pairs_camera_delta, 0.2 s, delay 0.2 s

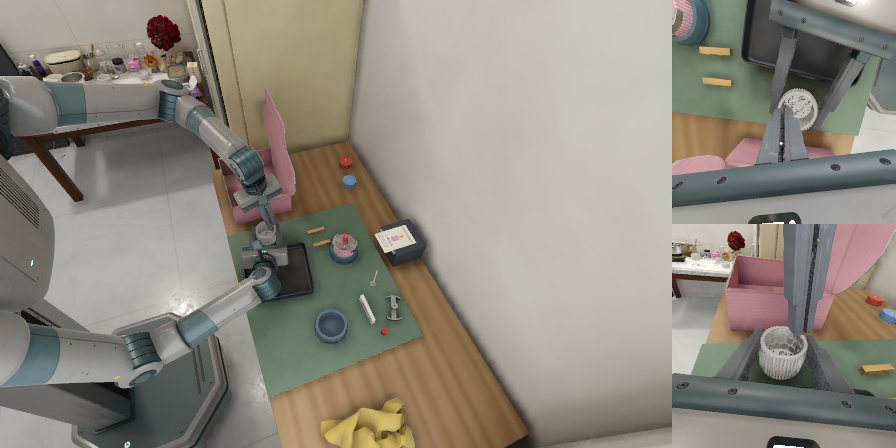R -230 18 1140, -15 -55 82, 99 -8 13, 65. L -212 -7 1114, 8 59 81, -82 50 -28, 3. Base. Camera 989, 6 -60 -80

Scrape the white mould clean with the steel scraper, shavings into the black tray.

R: position x=-3 y=+5 z=+3 rotation rx=-0.9 ry=-0.3 rz=-0.2 grip=-9 | L: position x=+7 y=-19 z=-31 rotation rx=+0.3 ry=+3.2 rz=+2.8 grip=-3 | base forward=+0 left=+0 turn_left=+0.0
